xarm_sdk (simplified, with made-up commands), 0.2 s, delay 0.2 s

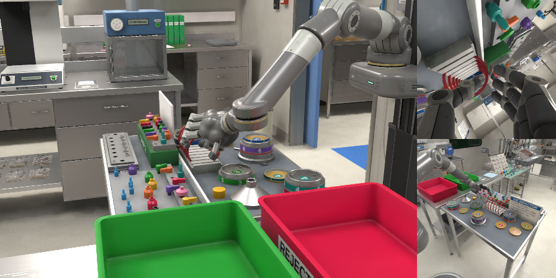R 759 155 109, 38 -79 -47, 82 5 57, 21, tips 0 -23 176, 30 22 178, 0 22 178, -30 21 178. Base. Camera 962 1497 539, -17 -94 -30, -98 18 -1
arm.set_servo_cartesian([758.9, 155.0, 109.3, 129.7, 42.0, 54.5])
arm.set_gripper_position(120)
arm.move_thumb(0.0, -22.9, 175.5)
arm.move_index(30.3, 21.6, 178.0)
arm.move_middle(0.0, 21.8, 177.8)
arm.move_ring(-30.3, 21.4, 178.0)
base.move(0.0, 0.0, 0.0)

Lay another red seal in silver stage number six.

arm.set_servo_cartesian([759.9, 152.9, 107.5, 129.6, 42.0, 54.8])
arm.move_thumb(0.0, -23.6, 175.7)
arm.move_index(30.3, 22.1, 178.1)
arm.move_middle(0.0, 21.7, 177.9)
arm.move_ring(-30.3, 21.9, 178.1)
